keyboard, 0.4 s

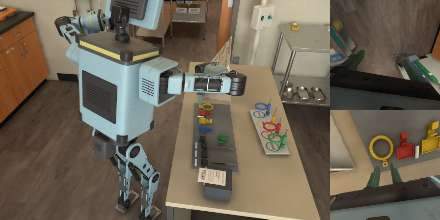R 205 938 1328, 0 100 -2, -16 -2 -99, 29. L -337 746 1686, -12 97 20, -80 -21 55, 110. Base. Camera 992, -1 60 80, 100 1 0

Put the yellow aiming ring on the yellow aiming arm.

R> f26
